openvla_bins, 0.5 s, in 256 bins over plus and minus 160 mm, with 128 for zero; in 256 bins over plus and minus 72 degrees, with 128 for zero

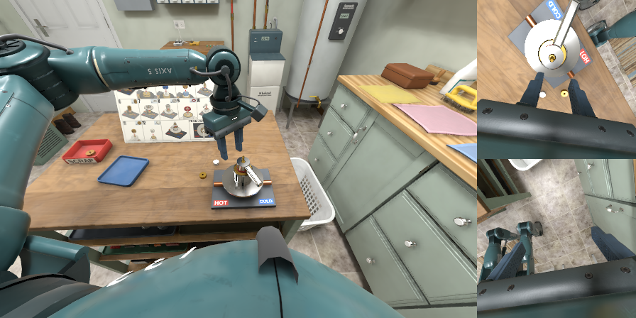R 480 61 239, 0 70 72, 99 12 -12, 110. L -19 -23 448, 6 75 66, -75 47 -47, 42. Base. Head 10 46. Camera 469, 0 -70 -72

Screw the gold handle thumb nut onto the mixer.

128 128 128 128 128 128 255 72 145 173 131 103 108 98 128 128 128 128 128
